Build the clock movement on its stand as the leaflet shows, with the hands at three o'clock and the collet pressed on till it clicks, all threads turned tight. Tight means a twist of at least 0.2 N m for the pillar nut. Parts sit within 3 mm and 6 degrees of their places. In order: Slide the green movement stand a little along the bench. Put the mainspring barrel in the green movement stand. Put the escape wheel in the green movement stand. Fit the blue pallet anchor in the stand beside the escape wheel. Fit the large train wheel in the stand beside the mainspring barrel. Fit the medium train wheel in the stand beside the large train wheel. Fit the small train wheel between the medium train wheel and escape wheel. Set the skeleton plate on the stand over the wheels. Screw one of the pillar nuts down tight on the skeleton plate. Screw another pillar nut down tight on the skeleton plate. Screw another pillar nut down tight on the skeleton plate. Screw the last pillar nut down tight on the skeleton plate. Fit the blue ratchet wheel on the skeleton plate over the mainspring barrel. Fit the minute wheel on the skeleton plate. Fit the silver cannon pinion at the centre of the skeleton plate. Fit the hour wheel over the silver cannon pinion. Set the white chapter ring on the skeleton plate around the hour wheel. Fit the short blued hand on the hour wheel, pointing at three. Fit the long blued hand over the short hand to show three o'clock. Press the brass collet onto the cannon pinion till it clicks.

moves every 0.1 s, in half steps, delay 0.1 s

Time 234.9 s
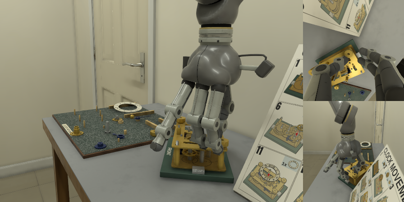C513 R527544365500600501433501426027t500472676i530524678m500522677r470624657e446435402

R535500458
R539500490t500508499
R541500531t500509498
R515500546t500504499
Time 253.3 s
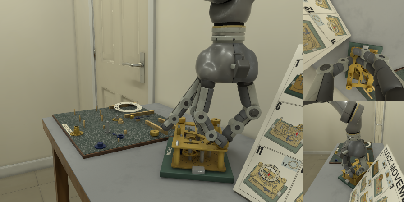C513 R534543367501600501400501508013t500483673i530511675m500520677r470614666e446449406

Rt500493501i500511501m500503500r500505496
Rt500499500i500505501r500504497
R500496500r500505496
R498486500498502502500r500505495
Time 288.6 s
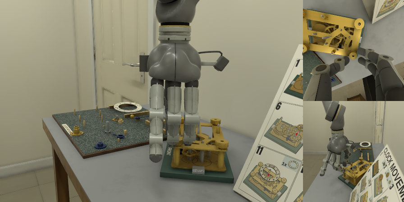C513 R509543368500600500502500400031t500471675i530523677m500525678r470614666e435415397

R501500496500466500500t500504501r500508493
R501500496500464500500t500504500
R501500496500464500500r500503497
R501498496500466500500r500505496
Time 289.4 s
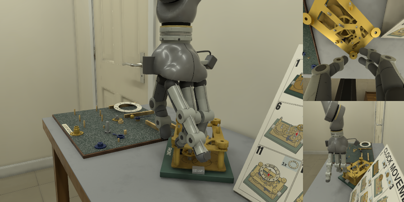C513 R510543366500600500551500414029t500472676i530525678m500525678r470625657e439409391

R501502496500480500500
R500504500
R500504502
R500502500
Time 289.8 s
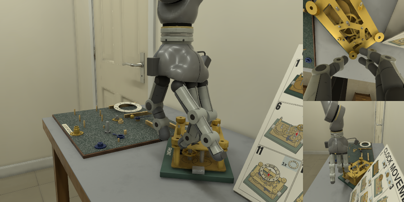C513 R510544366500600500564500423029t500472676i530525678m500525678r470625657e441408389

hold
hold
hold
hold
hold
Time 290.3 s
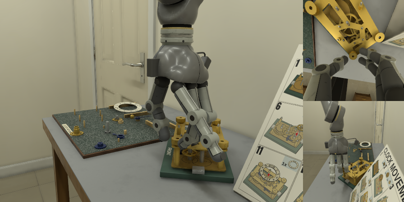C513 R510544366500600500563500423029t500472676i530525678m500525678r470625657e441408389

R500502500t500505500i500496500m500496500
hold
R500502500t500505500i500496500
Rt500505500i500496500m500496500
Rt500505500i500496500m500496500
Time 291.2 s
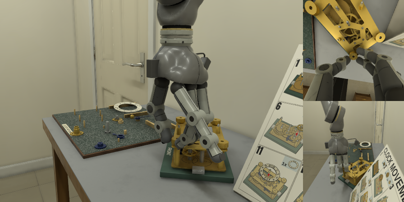C513 R510544366500600500563500423015t500478676i530516678m500517678r470625657e441408390

Ri500494500m500499500
Ri500494500
Ri500495500
Rt500506498i500497498m500494498r500499501
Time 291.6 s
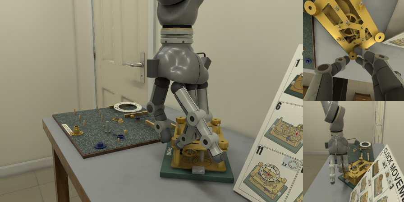C513 R510544366500600500563500423016t500477676i530510679m500516679r470625657e441408389

Rt500517493i500490494m500485494r500494505
Rt500525489i500484492m500479491r500493506
Rr500492506
Rt500523490i500484493m500479491r500492506
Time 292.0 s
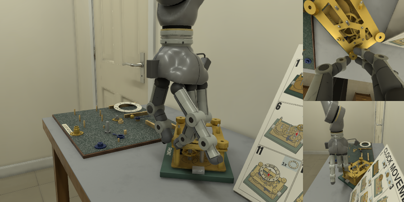C513 R510545366500600500563500422010t500481675i530508677m500514678r470619661e441408390

Rt500525488i500482491m500477489r500492506
Rr500492505
Rr500492505
R502498500502502500500r500492505
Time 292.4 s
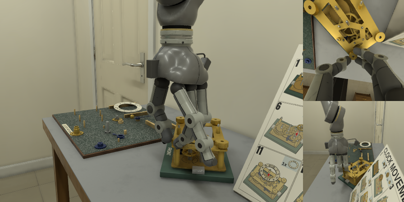C513 R510545366500600499563500422009t500481675i530507677m500514678r470608669e441408390

R500498502502514500500r500492505
R499498504500528500500r500492505
R499498504500534500500i500483492r500493504
R499500504500536500500
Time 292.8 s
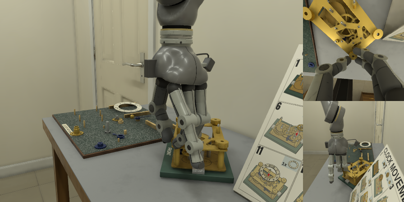C513 R509545366499600500551500414009t500482675i530506677m500514678r470600674e440409391

R499500504500536500500e486518520
R499498504500536498500
R501498504500538500500
R502500502500536500500
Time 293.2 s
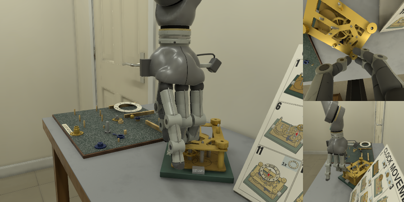C513 R509545367500600500528500404008t500482674i530506676m500514678r470597676e438413394

R502500502500528500500
R500500500500520500500i500487493m500474488r500499500
R500500498500514500500
R500500498500514498500
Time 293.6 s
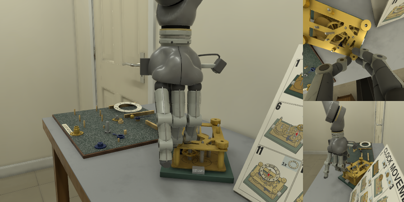C513 R509544368499600500510500401010t500482674i530504676m500516678r470596676e437415396

R500500498500514498500i500489494m500473487r500499500
R500500498498516500500
R500500500498524500500
R500500500500530500500
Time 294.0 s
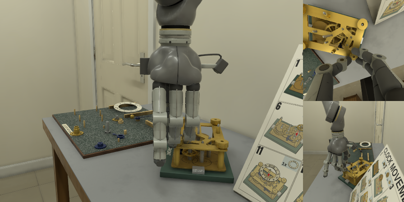C513 R509544368499600500500500400010t500483674i530502675m500516678r470595676e436416398

R498502500500526500500i500495497m500471486
R500504498500518500500t500521490i500500501m500470486
R500504498498514500500
R500504498498514500500
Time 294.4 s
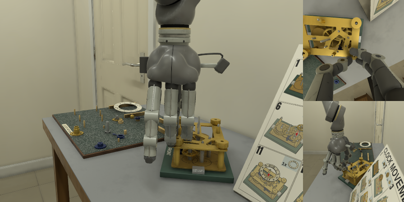C513 R509544369500600501483501401007t500485673i530497673m500516679r470595676e434418399

R500504498498514500500t500519491m500469484
R501506496500512502500t500518492i500492495m500473489
hold
hold
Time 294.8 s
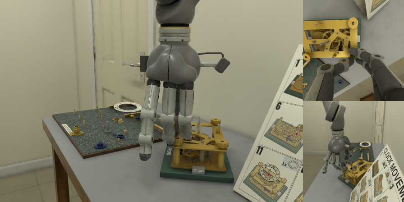C513 R509544369500600501475501403003t500490671i530496673m500517679r470595676e434419400

hold
R500500500500500500500t500517492i500492495m500472487
hold
hold
hold
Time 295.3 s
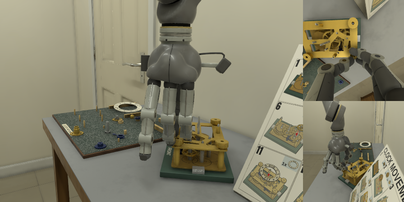C513 R509543369499600502475502403002t500491671i530497673m500517679r470595676e435418399

Rt500515493i500492495m500475489
Rt500506497i500497498m500489496
Rt500499500i500501500m500501500
Rt500498500i500502500m500502500
Rt500496500i500504500m500502499
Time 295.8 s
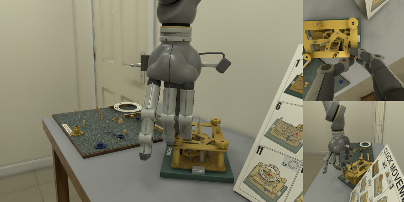C513 R509543369499600502475502403005t500490671i530497674m500519680r470595676e435418399

Rt500495500i500505500m500503499
Rt500484503i500523503m500508499r500512494
Rt500476505i500527504m500510499r500520489
R500502500t500474504i500532504m500506499r500520488
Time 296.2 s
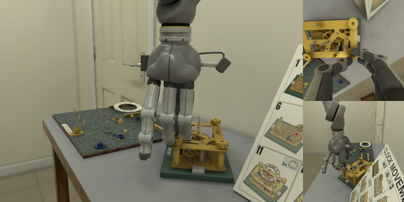C513 R509543369500600502475501403019t500482672i530508674m500524679r470601673e434418400

Rt500489503i500521503r500516489
Rt500501501i500506502m500499500r500511491
R498496498i500498501r500507494
R496490497498498500500r500504496
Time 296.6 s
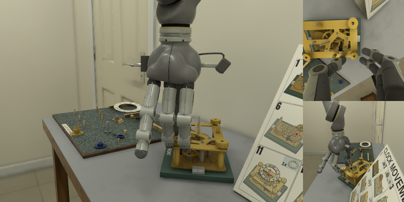C513 R509544369499600501475501403037t500467676i530531678m500528678r470621660e434419400

R489476504496496499500i500497500r500503498
R484464509498492500500
R486464509500492500500
R489476506500494500500
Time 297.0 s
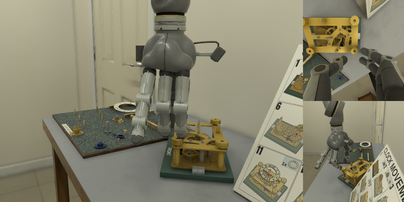C513 R506537370500600500479500402034t500470676i530528678m500527678r470625657e429414399

R495490505
hold
R500500500
hold
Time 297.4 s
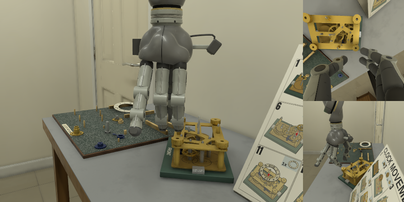C513 R506536371500600500481500402034t500470676i530528678m500527678r470625657e427413399

hold
Rt500494503i500510503m500506502
Rt500475506i500532506m500525505
Rt500456505i500564498m500546503
Rt500444497i500583477m500550498
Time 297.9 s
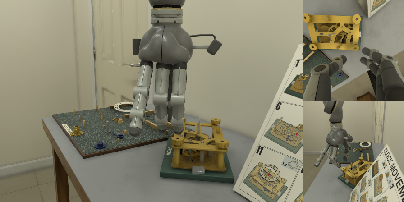C513 R505536371500600500480500402049t500463679i530539682m500536681r470625657e427413399

Rt500459495i500561475m500539495
Rt500478495i500532481
Rt500488496i500513490
hold
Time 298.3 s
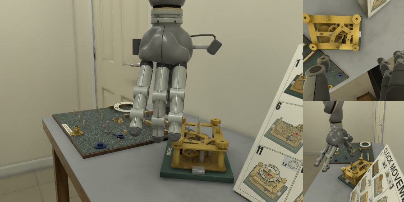C513 R505536371500600500480500402152t500412678i530621660m500589679r470625657e427413399

Rt500499498m500498499
R495500505500496500500t500510499m500490499
R486502509500492500500t500511500m500489500
R472506519500486500500t500511500m500489500
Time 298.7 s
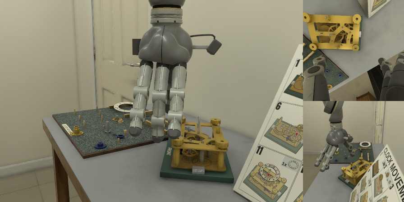C513 R505536371500600500482500402150t500411676i530625657m500585679r470625657e427412399

R457510530500478500500t500509500m500489500
R446512536500472500500t500508500m500489500
R439512540500468500500t500506499m500489499
R436512542500468500500t500506499m500489499e449486500
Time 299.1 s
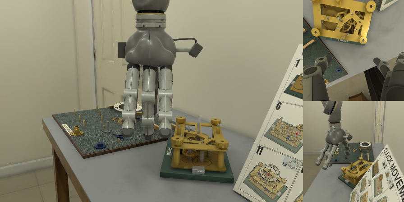C513 R496538377500600500497500400123t500424677i530625657m500571678r470625657e420410399

R436514542500468500500t500507500m500488500e449488500
R436514542500468500500t500508500m500487501e454488497
R439514540500468502500t500509500m500487501e456488495
R441512539500468502500t500509500m500488497e460490494
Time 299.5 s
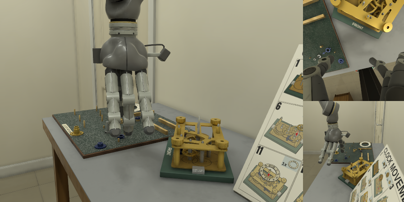C513 R482541386500600500522500403102t500431676i530625657m500557678r470625657e408406398

R443512537500470500500t500509500m500488491e463492492
R452518533502476500500t500509500m500488485e472498498
R462528525502480500500t500510500m500489486
R479530514500488500500t500510500m500490491
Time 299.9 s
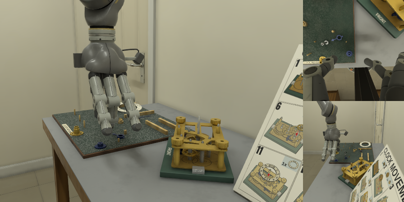C513 R469545395500600500545500411071t500442676i530625657m500537667r470625657e399406398

R491526506500494500500t500511495m500490496
R496516501t500512489
Rt500512485
Rt500512486
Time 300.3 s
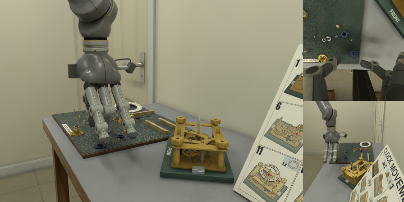C513 R467549397500600500549500413049t500455672i530625657m500527661r470625657e400407399

Rt500510491
Rt500507496
Rt500505499
Rt500494504i500499500m500497499
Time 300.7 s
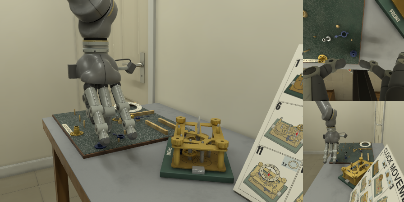C513 R467549396500600500549500413034t500468657i530625657m500526660r470625657e400407399

Rt500503501m500499500
Ri500500499
Rm500501500
hold
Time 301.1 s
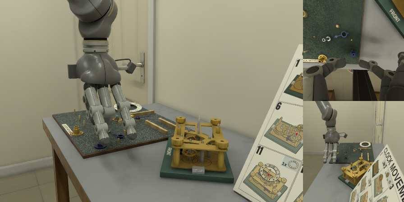C513 R467549396500600500549500413031t500470659i530624657m500525660r470625657e400407399

R500508500i500500501
R502516500
R502530500i500500501
R502542500
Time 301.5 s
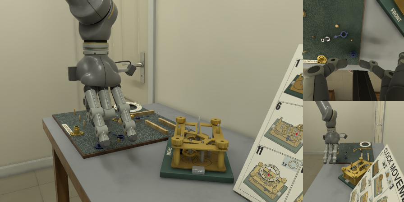C513 R467551396500600500549500413030t500472658i530625657m500525660r470625657e401409400

R502544500
R500538500i500501499
R498528498
R500520500
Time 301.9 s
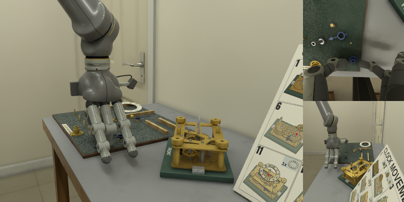C513 R467560397500600500549500413029t500472658i530623658m500525660r470625657e405415404

hold
R500502500
hold
hold
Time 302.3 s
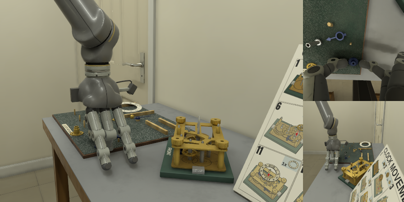C513 R467563397500600500549500413029t500472658i530623658m500525660r470625657e406416405

hold
Rt500505500m500495500
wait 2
Rt500503500m500495500
Rt500503500
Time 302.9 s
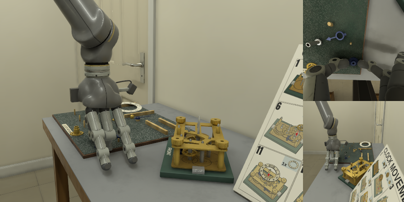C513 R467563397500600500549500413021t500476658i530623658m500521660r470625657e406416405

Rt500503500m500495500
Rt500499500m500499500
Rt500501498i500500499m500497498r500498501
Rt500502498i500496504m500494497r500494505
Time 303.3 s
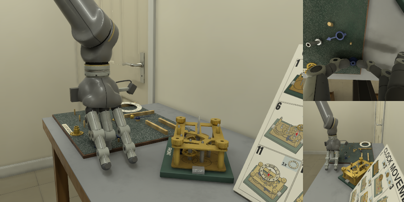C513 R467563397500600500549500413017t500477658i530623658m500518660r470625657e406416405

Ri500492506m500495497r500493506
R500496500t500504499i500492506m500494498r500492506
R500488500i500492506r500492506
R500474498t500504498i500492505r500492506
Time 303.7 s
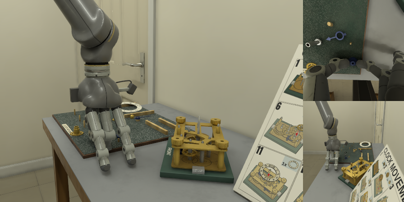C513 R467562397500600500549500413017t500477658i530614666m500517660r470616664e405416404

R500454498i500492505r500492505
R500446500i500493504m500494497r500492505
R500454500i500492504r500492505e479476483
R500470500i500493504r500492505e484488490
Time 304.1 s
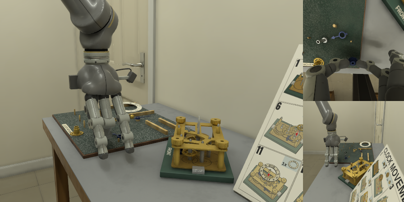C513 R467554396500600500549500413017t500477658i530606671m500518660r470607670e403410401

Ri500494503r500492504e495494495
Ri500495502r500495502
Rr500497501
R500500500i500497501r500497501
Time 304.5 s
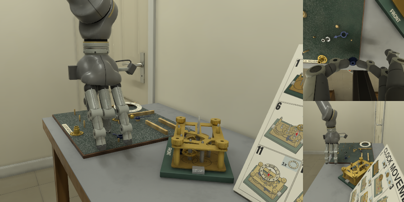C513 R467550396500600500549500413017t500477658i530598675m500518660r470598675e401408399

R500494500
R502482500
R508470500500496502500
R525456497500490500500
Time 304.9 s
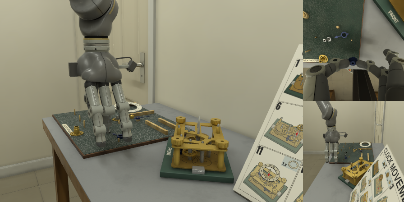C513 R467547397500600500549500413017t500477658i530595676m500518660r470595676e400406398

R544450497500482500500
R558458498500474500500
R570470498500470500500
R578476500500468500500
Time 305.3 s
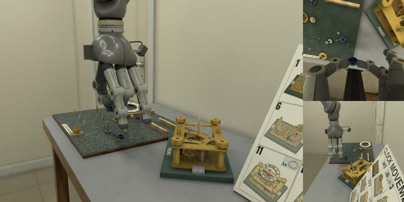C513 R478538396500600500562500422017t500477658i530595676m500518660r470595676e404401394

R580476498500466500500
R580476496500466500500
R580478496500466500500e557506491
R580478496502466500500e555508491
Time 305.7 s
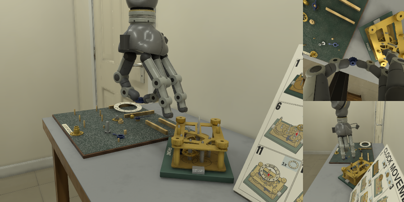C513 R495533396500600500581500441017t500477658i530595676m500518660r470595676e418401392

R578476498502466498500
R578476498500466498500
R580480496500466500500
R578486498500466500500
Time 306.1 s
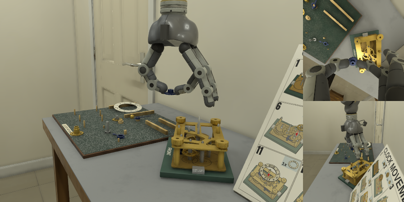C513 R513528395500600500593500464017t500477658i530595676m500518660r470595676e430402389

R572500498502470498500
R553528499502478498500
R535546497500486500500
R516544499500492500500
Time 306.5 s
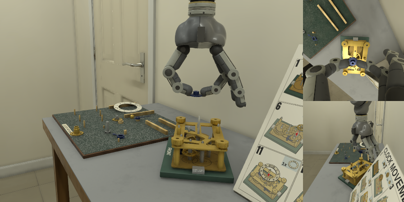C513 R527531395499600501599501484017t500477658i530595676m500518660r470595676e443407387

R504528501
R498512500
R500502500
hold
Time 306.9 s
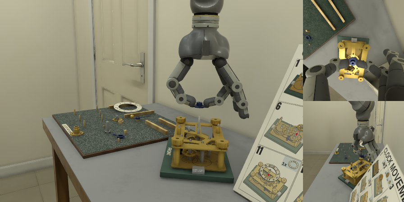C513 R528536395499600501599501486017t500477658i530595676m500518660r470595676e447412388

hold
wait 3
R498508500
R498516500498500500500
R500526500
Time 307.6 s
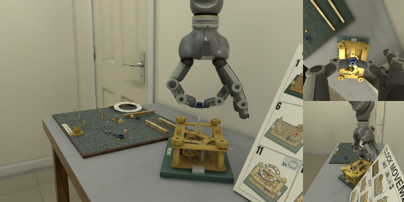C513 R528537395499600501599501486017t500477658i530595676m500518660r470595676e447412388

R500534500
R500536498
R500532500e506522511
R500522500
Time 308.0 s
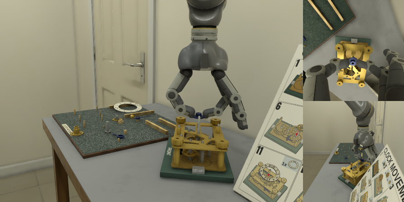C513 R528544395499600500599501486017t500477658i530595676m500518660r470595676e449417390

R498516500
R500514498
R500516498
R500512500
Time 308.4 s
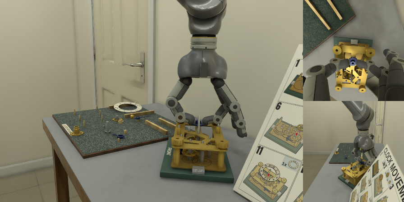C513 R528548395499600500599501486017t500477658i530595676m500518660r470595676e450419391

hold
hold
hold
hold
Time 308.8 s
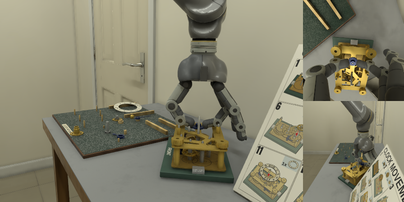C513 R528549395499600500599501486017t500477658i530595676m500517660r470595676e451419391

Rt500502499m500497498
Rt500500501m500499500
Rt500498500m500502500
Rt500497500m500503500
Ri500505497m500505500r500505498
